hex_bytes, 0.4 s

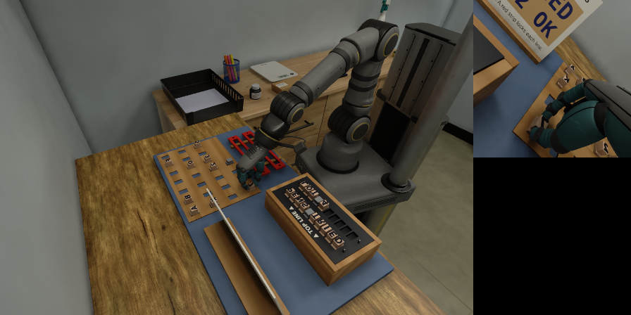R 28 510 488, 0 100 0, -88 1 -47, 1, tips 19 27 105, 19 51 105, 4 28 69. Base. Camera 550, -1 65 76, 100 1 0

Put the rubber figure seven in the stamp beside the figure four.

80C7F7751800800800FF8800800800800800800800800800800800800
